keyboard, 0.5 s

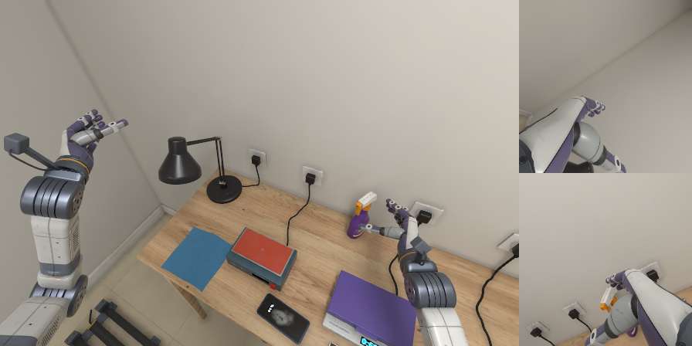R 287 598 404, -53 34 78, 81 -8 58, 96, tips 15 -12 123, 21 106 124, 4 106 125, -13 107 122, -28 104 102. L -378 305 501, 52 -7 85, 85 -9 -52, 96, tips 15 12 123, 21 -106 124, 4 -106 125, -13 -107 122, -28 -104 102. Camera 1774, -5 71 70, 100 7 0

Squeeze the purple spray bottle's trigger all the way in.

R> d42 f45 w53 k3 e2 l17
